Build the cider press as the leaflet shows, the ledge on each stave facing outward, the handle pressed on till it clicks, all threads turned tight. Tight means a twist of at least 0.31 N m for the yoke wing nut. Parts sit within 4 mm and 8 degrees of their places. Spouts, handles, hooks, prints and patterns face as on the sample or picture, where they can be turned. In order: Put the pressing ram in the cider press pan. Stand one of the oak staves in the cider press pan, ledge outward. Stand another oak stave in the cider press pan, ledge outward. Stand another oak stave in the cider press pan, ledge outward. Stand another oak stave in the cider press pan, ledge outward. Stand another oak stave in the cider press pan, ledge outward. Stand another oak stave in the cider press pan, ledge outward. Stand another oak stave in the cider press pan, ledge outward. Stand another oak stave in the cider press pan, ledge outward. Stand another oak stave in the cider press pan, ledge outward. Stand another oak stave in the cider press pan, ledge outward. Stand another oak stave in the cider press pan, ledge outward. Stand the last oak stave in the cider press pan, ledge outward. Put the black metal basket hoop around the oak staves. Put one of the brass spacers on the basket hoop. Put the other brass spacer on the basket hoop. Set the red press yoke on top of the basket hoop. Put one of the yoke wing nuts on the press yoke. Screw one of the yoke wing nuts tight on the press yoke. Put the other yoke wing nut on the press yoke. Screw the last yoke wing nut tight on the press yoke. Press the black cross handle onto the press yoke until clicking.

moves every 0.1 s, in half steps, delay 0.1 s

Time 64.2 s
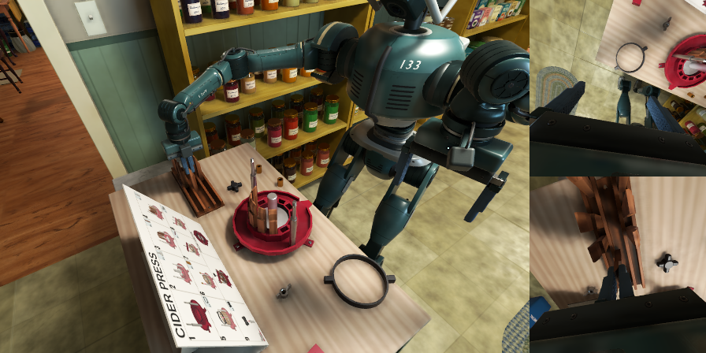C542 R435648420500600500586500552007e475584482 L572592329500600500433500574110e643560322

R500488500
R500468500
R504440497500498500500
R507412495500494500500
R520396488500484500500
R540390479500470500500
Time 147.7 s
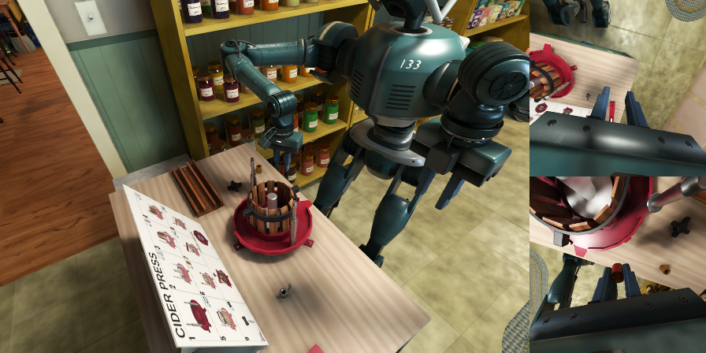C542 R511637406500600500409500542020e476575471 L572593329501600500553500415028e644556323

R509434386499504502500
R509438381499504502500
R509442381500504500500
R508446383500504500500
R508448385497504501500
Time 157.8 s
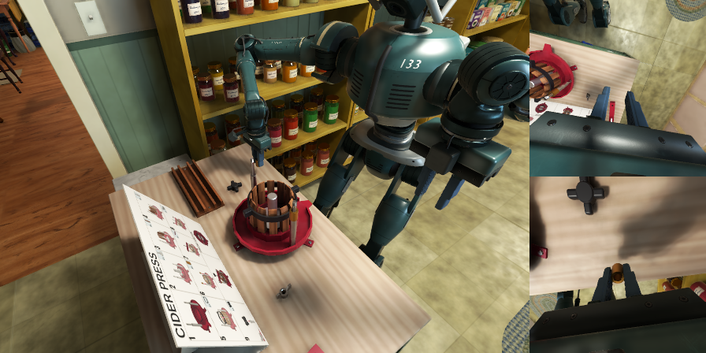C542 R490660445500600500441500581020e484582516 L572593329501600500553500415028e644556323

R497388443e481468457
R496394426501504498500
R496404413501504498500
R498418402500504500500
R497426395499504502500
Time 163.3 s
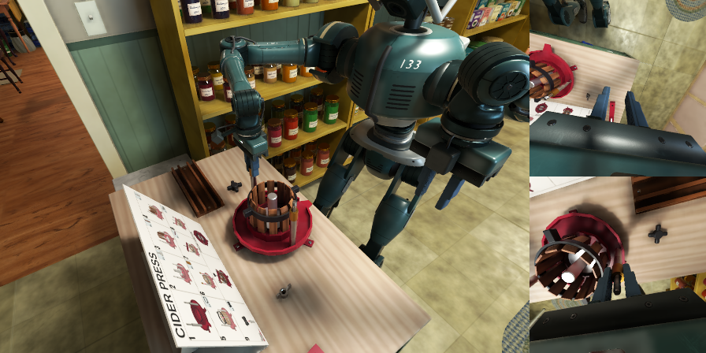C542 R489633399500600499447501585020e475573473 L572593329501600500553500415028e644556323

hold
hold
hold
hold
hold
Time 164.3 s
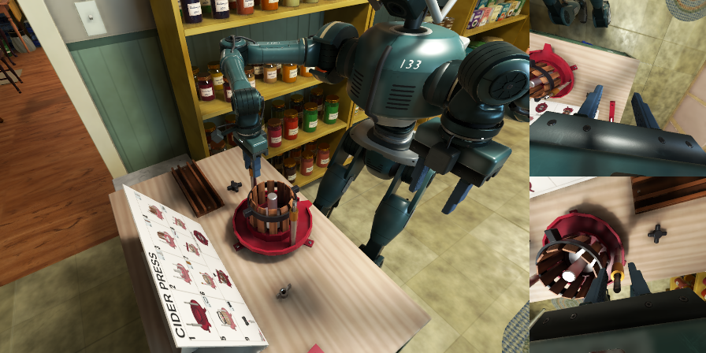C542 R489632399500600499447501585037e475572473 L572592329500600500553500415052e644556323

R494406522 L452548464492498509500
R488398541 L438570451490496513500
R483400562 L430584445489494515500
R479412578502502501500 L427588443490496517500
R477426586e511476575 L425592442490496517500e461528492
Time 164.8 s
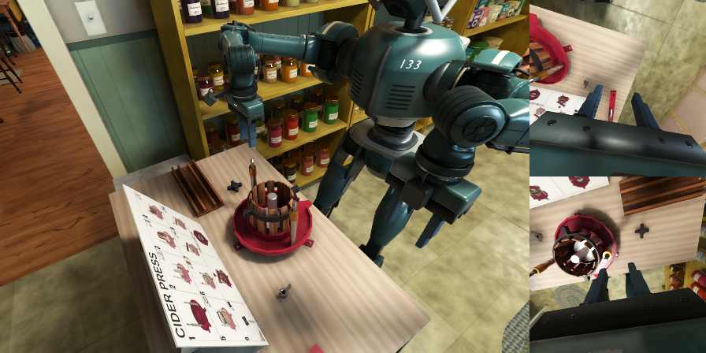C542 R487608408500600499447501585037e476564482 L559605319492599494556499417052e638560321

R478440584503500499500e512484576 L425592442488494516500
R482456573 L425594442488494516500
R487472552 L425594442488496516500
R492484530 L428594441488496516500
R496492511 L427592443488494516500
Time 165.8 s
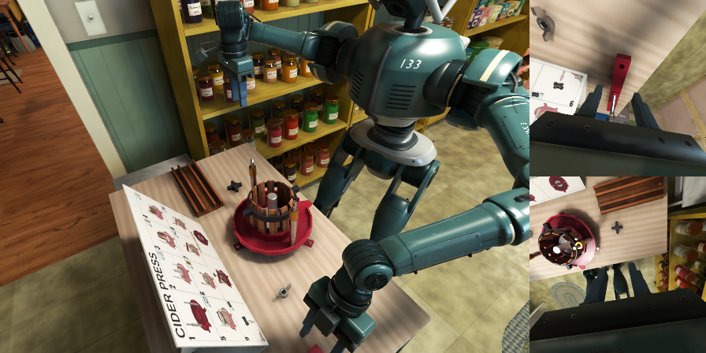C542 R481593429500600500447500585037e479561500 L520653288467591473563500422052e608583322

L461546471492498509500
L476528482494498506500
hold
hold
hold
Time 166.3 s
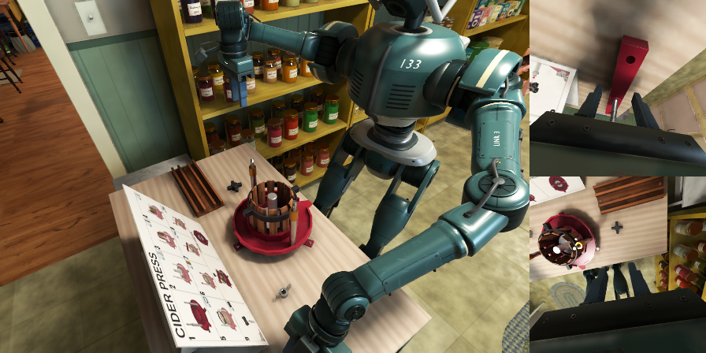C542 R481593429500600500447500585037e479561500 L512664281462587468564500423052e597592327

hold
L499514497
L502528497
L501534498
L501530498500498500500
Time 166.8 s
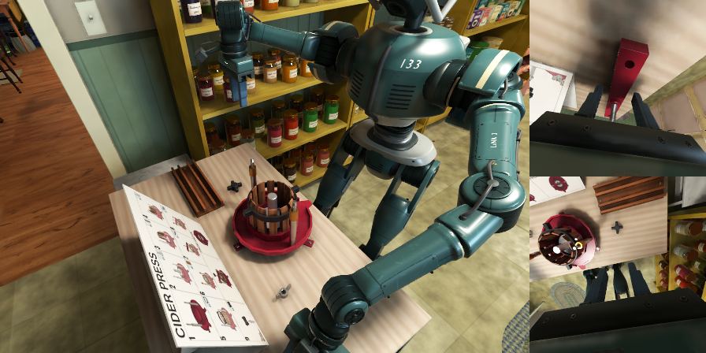C542 R481593429500600500447500585037e479561500 L512668281462587468564500424052e597594328

L500518500
hold
hold
hold
L501500498500500500460
L501500498500500500460
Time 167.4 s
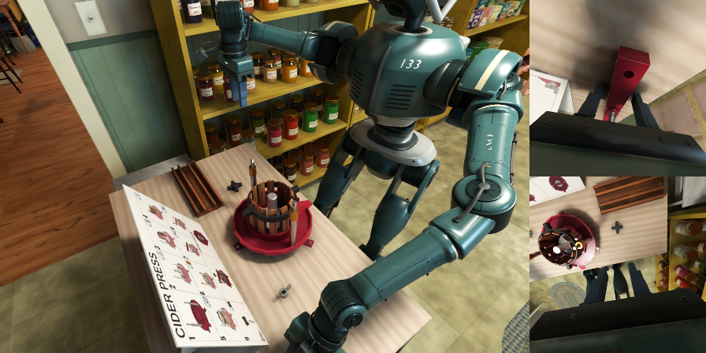C542 R481593429500600500447500585037e479561500 L512671280462587467565500424052e595596329

L500500500500500500460
L500500500500500500463
hold
hold
L500488500
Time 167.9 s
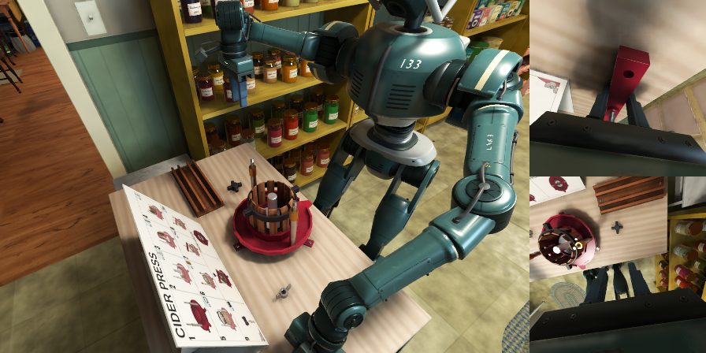C542 R481593429500600500447500585037e479561500 L512671280462587467565500424030e595596329

L500470500
L498438499
L497410501
L498384499
L498374499e524428481
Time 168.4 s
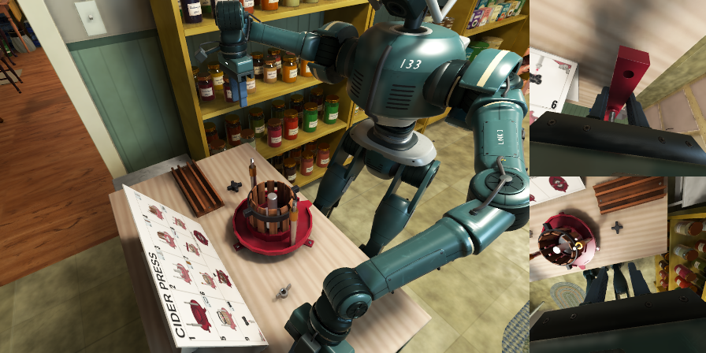C542 R481593429500600500447500585037e479561500 L512657281463587468565500424030e598590327

L498370499
L498370499
L499372502499502502500
L497370505499504502500
L495388525499514502500
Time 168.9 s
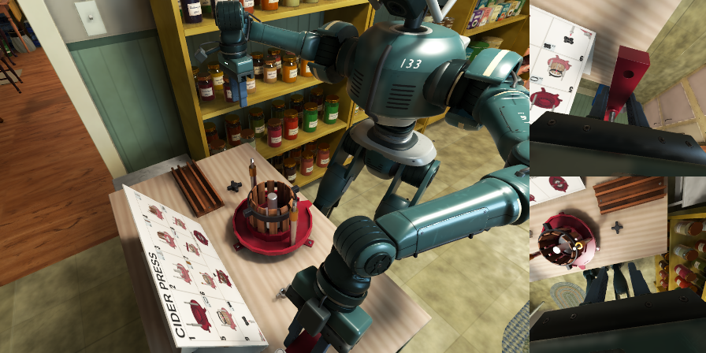C542 R481593429500600500447500585037e479561500 L512621281462587469564500423030e603571323

L493408549499528502500
L494438577499544502500
L492466603499558502500
L490490623499568502500
L490500632501572503500
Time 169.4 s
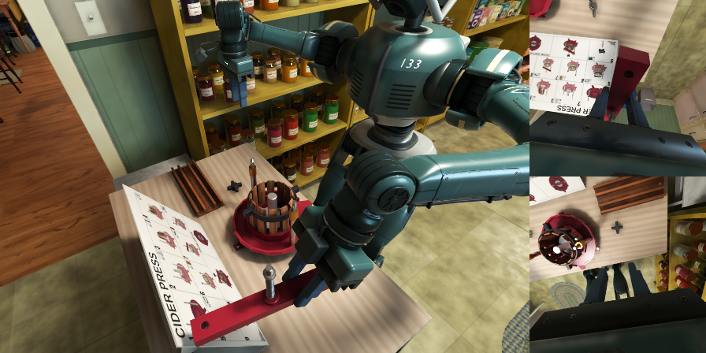C542 R481593429500600500447500585037e479561500 L510607300453587484532500405030e609565322

L492506636501574503500
L494508637502576501500e493510501
L494506637502574501500
L493506638501576503500
L496508638501576503500
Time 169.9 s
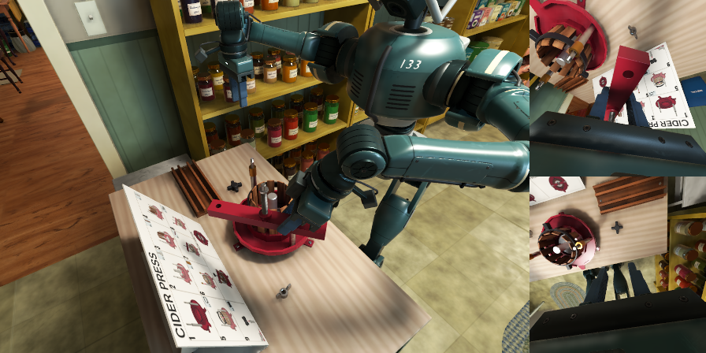C542 R481593429500600500447500585037e479561500 L508609335454587517466500406030e609568322

L498510634502574501500
L499510619502566501500
L500514601502556501500
L502520570502538501500
L501524539503522502500
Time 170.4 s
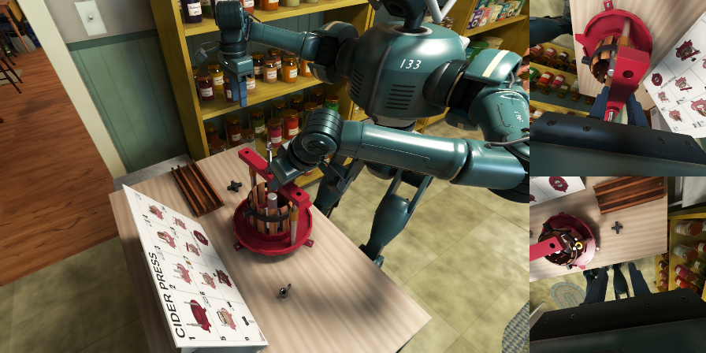C542 R481593429500600500447500585037e479561500 L508613366472587540418500442030e597573326

L500520516503510502500
L500508504502502501500
hold
hold
hold
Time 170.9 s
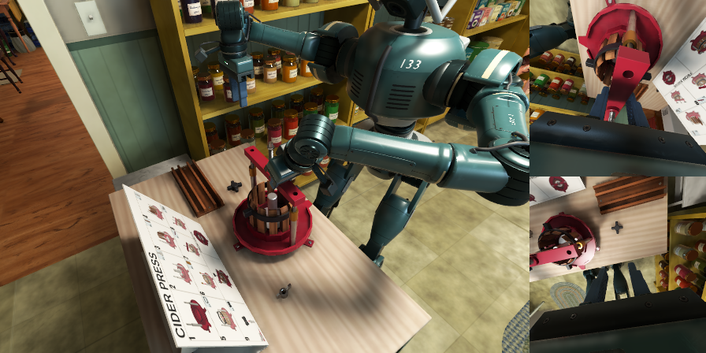C542 R481593429500600500447500585037e479561500 L508617369475587542415500448030e594575327

L500500500
L500504500501498503500
L501508503
L501508503501498503500
L502510501
L501510498
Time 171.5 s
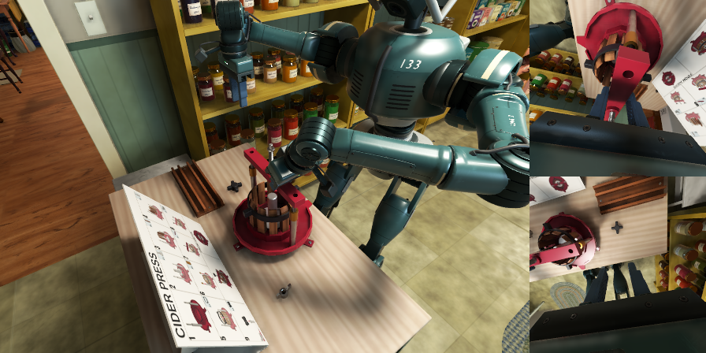C542 R481593429500600500447500585037e479561500 L508619370473587542415499447030e595576327

L501510498
L500508500
L500508500
L500508500
L500508500
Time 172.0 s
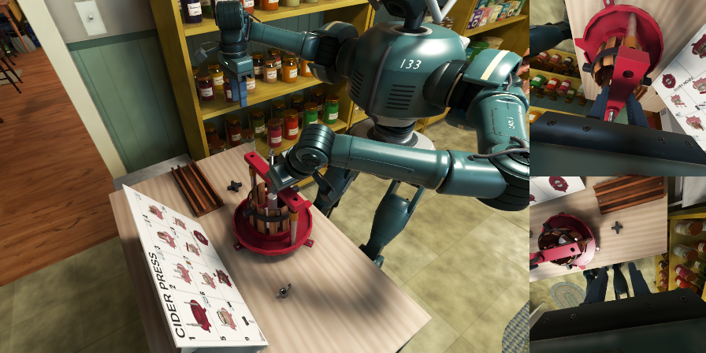C542 R481593429500600500447500585037e479561500 L508622369473587541416499447030e595578327

L500514500
L500518500
L500508500
L502506501
L500508500
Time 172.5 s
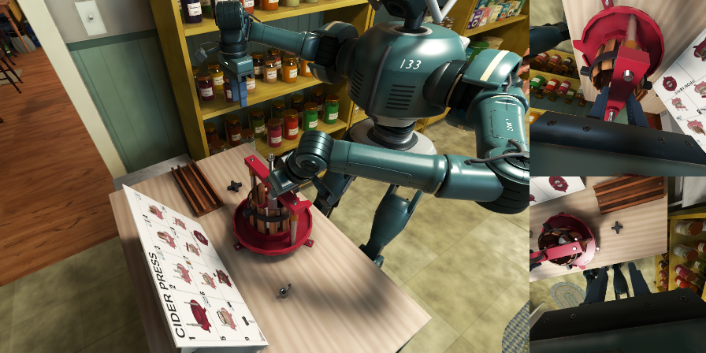C542 R481593429500600500447500585037e479561500 L508625369473587542416499447030e595580327

L500508500
L500504500
hold
hold
L500504500500500500511
hold
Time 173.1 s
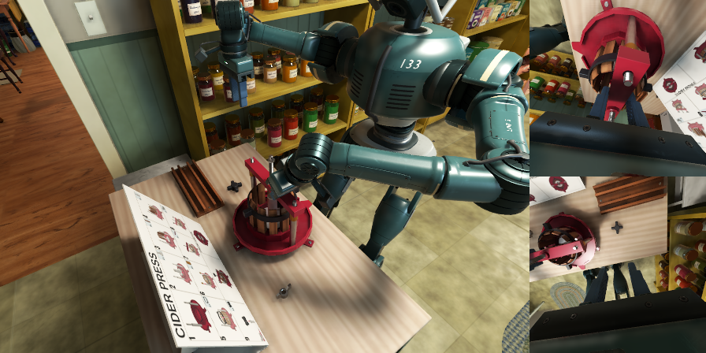C542 R481593429500600500447500585037e479561500 L508627369473587541415499447030e595580327

hold
hold
hold
L500486500
L500468500
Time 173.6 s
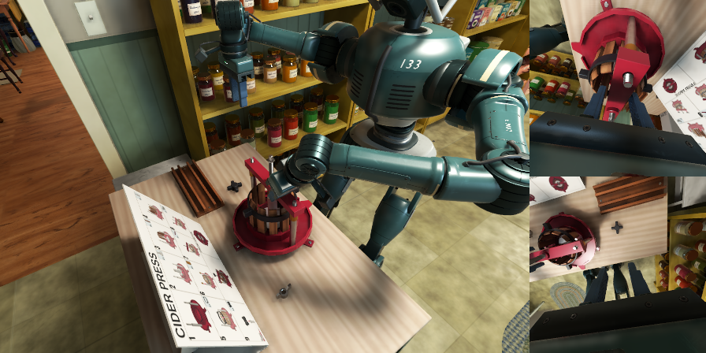C542 R481593429500600500447500585037e479561500 L508627369473587541415499447041e595580327

Re500500500 L498454487497488498500e505464496
L498452471493472496500
L496462450488450489500
L498482435485434482500
L498498426486426480500
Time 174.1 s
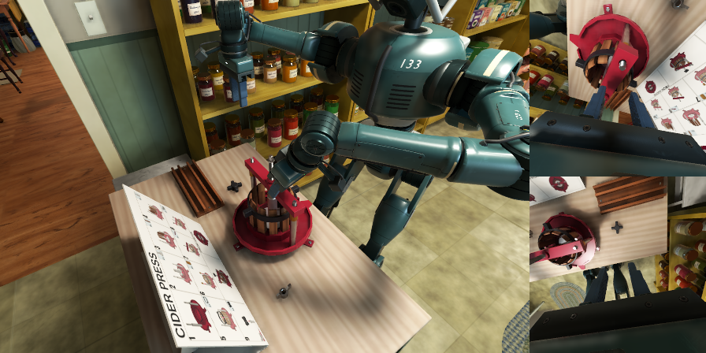C542 R481593429500600500447500585037e479561500 L508617362469591528432499426041e597572326

L500510422488422477500
L502518423491422474500
L501522425493422475500
L504536429498422476500
L505550430500422475500
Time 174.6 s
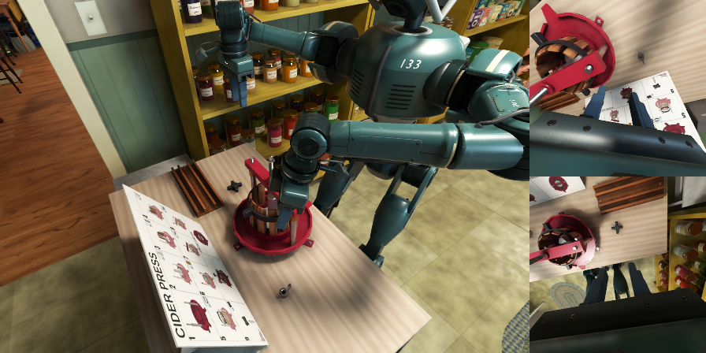C542 R481593429500600500447500585037e479561500 L508620342479598501496500400041e594565329

L506572437505428475500
L504592445506436481500
L503608458506450485500
L504616472503466490500
L502612488501482494500
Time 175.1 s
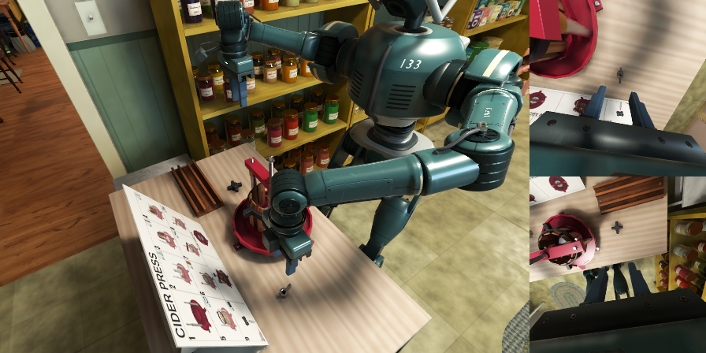C542 R481593429500600500447500585037e479561500 L509643327498600499551500414041e584574333

L500602496
L498578499
L500552500499500502500
L500528500
hold
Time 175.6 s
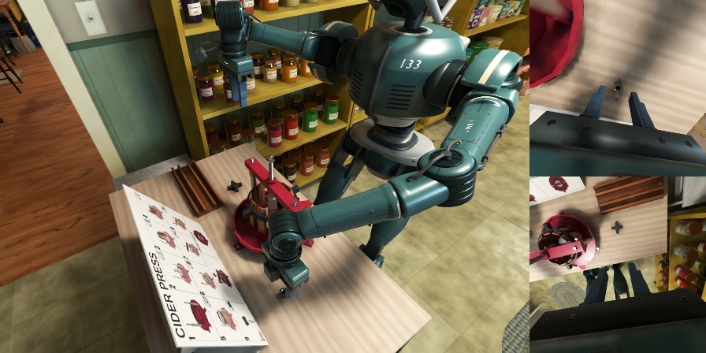C542 R481593429500600500447500585037e479561500 L509664326500600499555500417041e580588338

hold
hold
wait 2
L500516500
L498534499503500499500
L498542499
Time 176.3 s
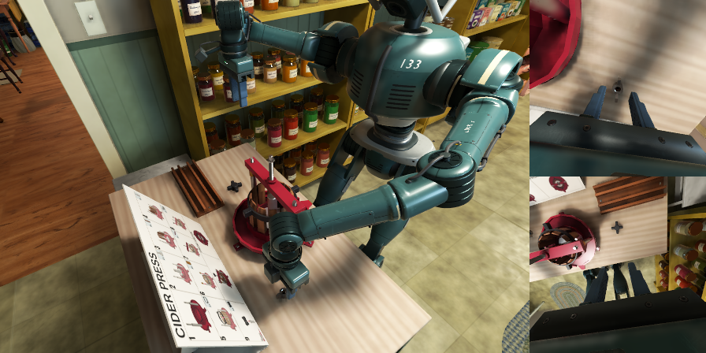C542 R481593429500600500447500585037e479561500 L509665326500600499555500417041e580588338

L498536499
L500522500
hold
hold
hold
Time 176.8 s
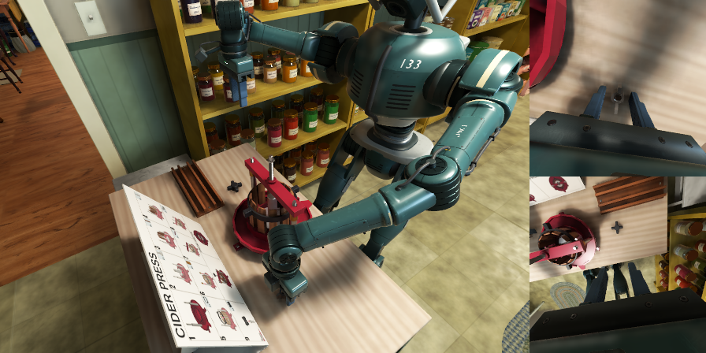C542 R481593429500600500447500585037e479561500 L509673326500600500555500417041e578593341

L500498500500500500460
hold
hold
hold
hold
hold
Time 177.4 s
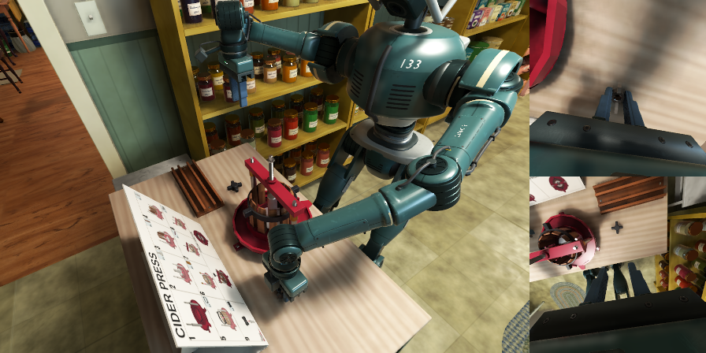C542 R481593429500600500447500585037e479561500 L509672326500600500555500417020e578593341

L500490500
L500472500
L499444497500498500500
L500418500e512446479
L501396503500494500500e513434477
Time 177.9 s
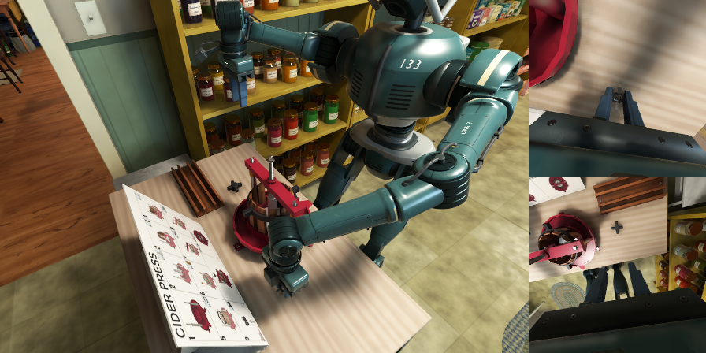C542 R481593429500600500447500585037e479561500 L509664326500600500556500417020e579590339

L502382508500484500500e516428479
L503378515500470500500
L504380525501454498500
L508392534501436498500
L510408543501422498500
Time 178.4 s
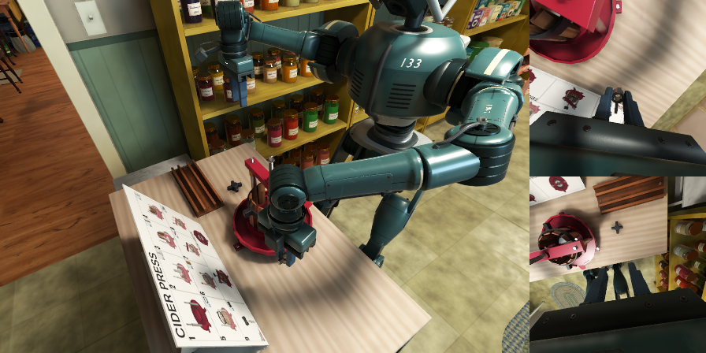C542 R481593429500600500447500585037e479560500 L510634330500600500576500435020e584572334

L513430546500414500500
L512450548500412500500
L512464548501410498500
L512472548501410498500e502466508
L512476548501410498500e501466510
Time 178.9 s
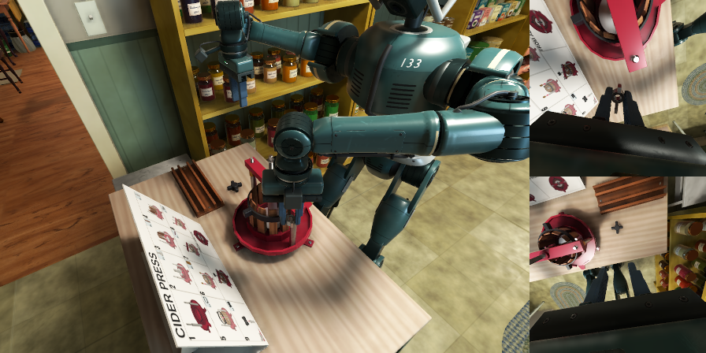C542 R481593429500600500447500585037e479560500 L513619342500600500600500507020e587560333

L512480548501410498500
L510484547501414498500
L510490543498420499500
L509500533498438499500
L505512519501464498500
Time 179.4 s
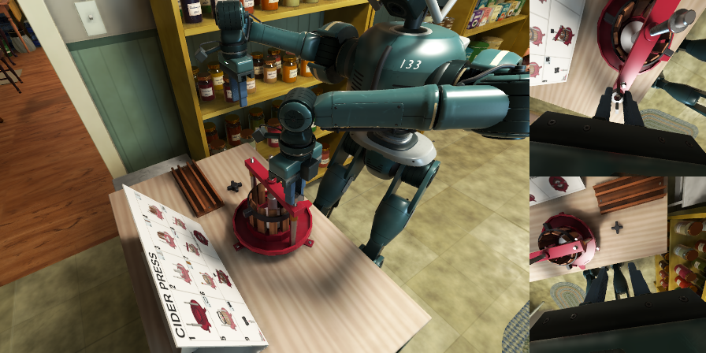C542 R481593429500600500447500585037e479561500 L516615354500600499568501574020e588552336

L502514508503484499500
hold
L500502500
hold
hold
L500502500499500502500
